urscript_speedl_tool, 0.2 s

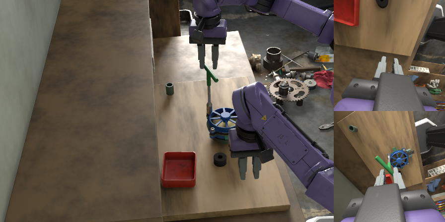R 62 735 1134, 0 100 0, 99 0 -17, 24. L 135 850 824, 0 100 0, 100 0 4, 21. Base. Camera 982, -5 62 78, 100 7 0

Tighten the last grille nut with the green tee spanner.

speedl(in_tool([0.001, 0.000, 0.042, 0.00, 0.00, -1.49]), a=5) # right
rq_move(189) # right
speedl(in_tool([0.000, 0.000, 0.000, 0.00, 0.00, 0.00]), a=5) # left
rq_move(198) # left
set_base([0.000, 0.000, 0.00])
